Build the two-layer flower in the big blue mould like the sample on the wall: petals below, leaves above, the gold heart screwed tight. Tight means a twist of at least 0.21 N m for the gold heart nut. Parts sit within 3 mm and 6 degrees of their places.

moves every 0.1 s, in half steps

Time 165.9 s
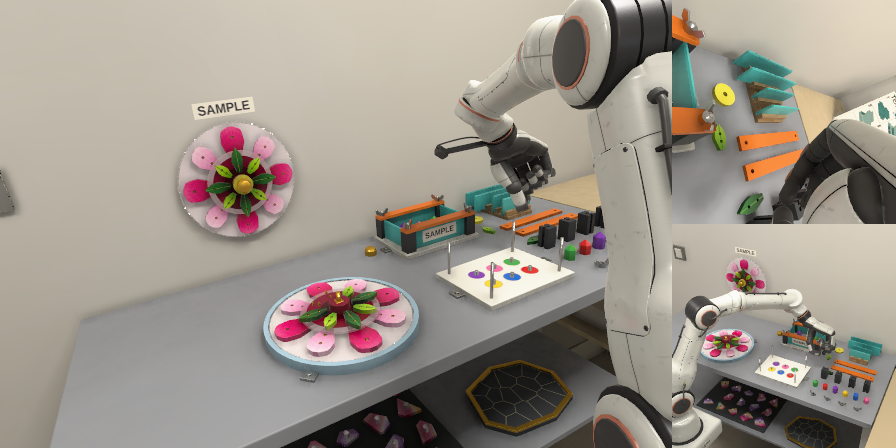C521 R598587470532592478551502586000t524554655i526580656m509562605r486557594l470556585e561502349

R552582528499512493500
R528568513
R510548505
R501524499503500497500
hold
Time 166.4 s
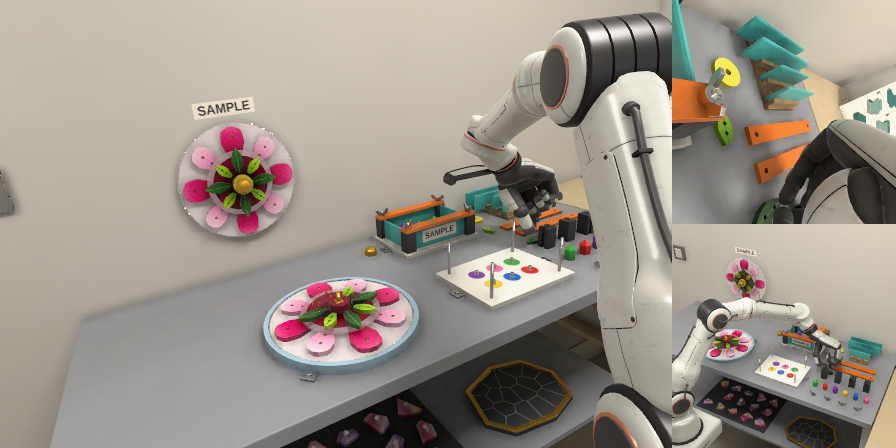C521 R603601473534591477554501584000t524554655i526580656m509562605r486557594l470556585e563507359

R499498499
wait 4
R499498496
hold
hold
hold
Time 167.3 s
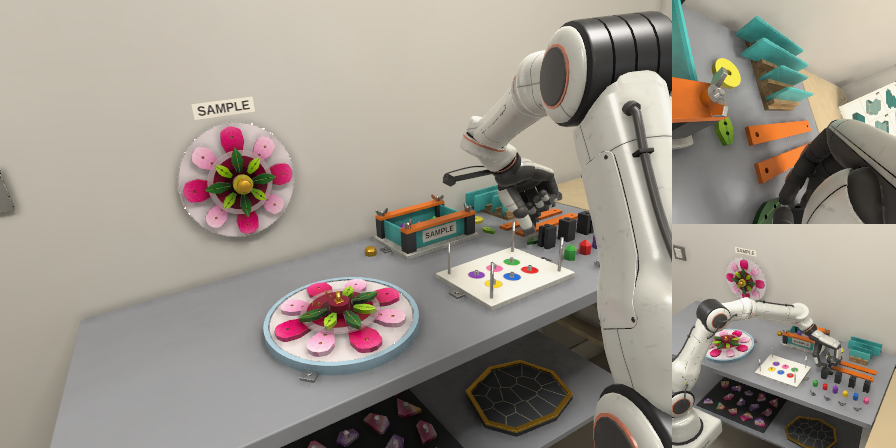C521 R603601473534591477554501584000t524554655i526580656m509562605r486557594l470556585e563507358

R500508497
R502520496
R503522497
R499516499
R493508498
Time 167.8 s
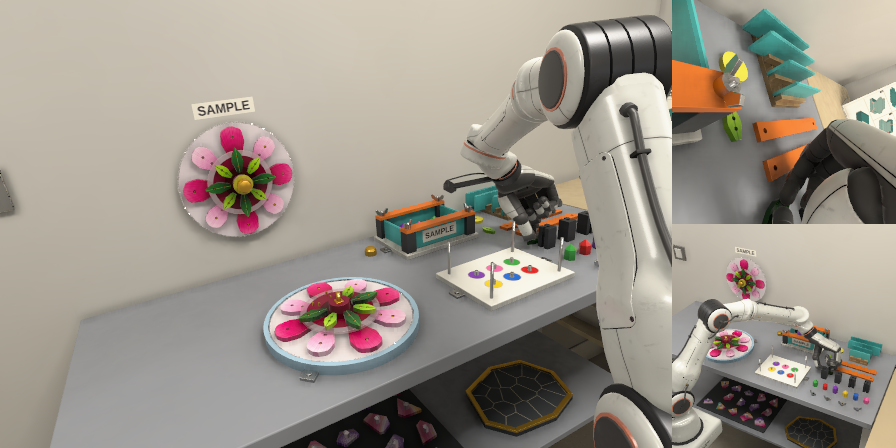C521 R603605473534591477554501584000t524554655i526579656m509562605r486557594l470556585e563508360

R486504496
R478504493
R471502494i499501501
R468502494i499501502
R469502495
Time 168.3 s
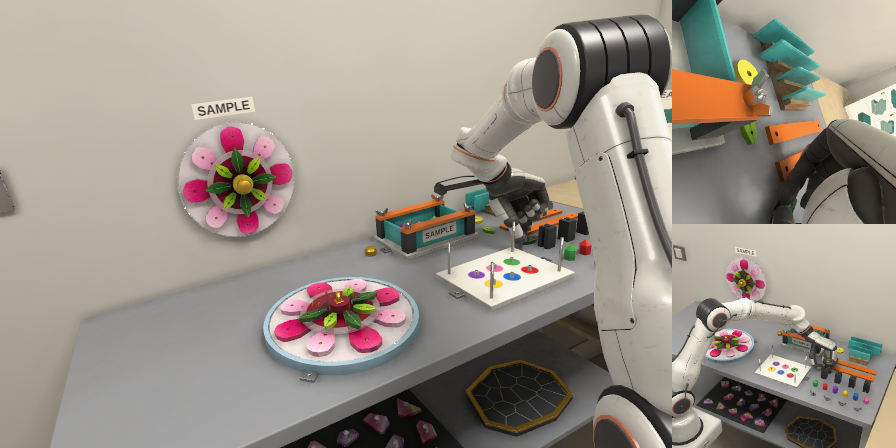C521 R597606472534591477554501584000t524554655i526580657m509562605r486557594l470556585e561507359

R469498495i500499500
R471496494i500499499
R476496494
R482496498
R490490498i501500500
